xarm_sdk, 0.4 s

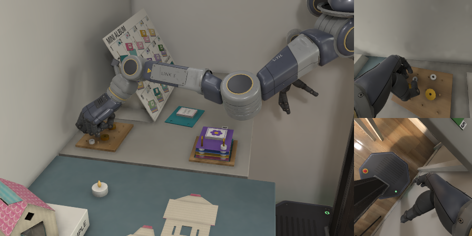R 103 -169 762, -65 4 -76, 76 7 -64, 96, tips 15 -12 123, 21 106 124, 4 106 125, -13 107 122, -28 104 102. L 716 301 823, 13 -18 -97, -79 -61 0, 11, tips 17 -28 106, 18 -66 107, 6 -43 74, -10 -41 66, -21 -39 60. Base. Camera 273 1249 1401, 19 -87 -46, -98 -21 0
right.set_servo_cartesian([102.5, -168.8, 761.6, -139.8, -4.6, 91.6])
right.set_gripper_position(850)
right.move_thumb(14.9, -12.0, 123.1)
right.move_index(21.1, 105.7, 124.2)
right.move_middle(3.9, 106.3, 125.3)
right.move_ring(-12.5, 106.7, 121.6)
right.move_little(-28.2, 104.4, 102.2)
left.set_servo_cartesian([716.3, 301.3, 823.2, 179.7, -13.0, -52.0])
left.set_gripper_position(100)
left.move_thumb(17.1, -28.2, 106.0)
left.move_index(17.7, -65.9, 107.4)
left.move_middle(6.3, -43.3, 74.2)
left.move_ring(-9.8, -40.6, 65.8)
left.move_little(-21.1, -38.8, 59.9)
base.move(0.0, 0.0, 0.0)

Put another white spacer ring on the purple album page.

right.set_servo_cartesian([102.6, -168.8, 761.5, -139.8, -4.7, 91.6])
left.set_servo_cartesian([717.0, 301.1, 809.3, 179.8, -13.0, -52.0])
left.move_thumb(17.8, -28.3, 106.2)
left.move_index(17.7, -65.8, 107.3)
left.move_middle(6.3, -43.0, 73.5)
left.move_ring(-9.8, -40.6, 65.4)
left.move_little(-20.8, -38.7, 59.9)
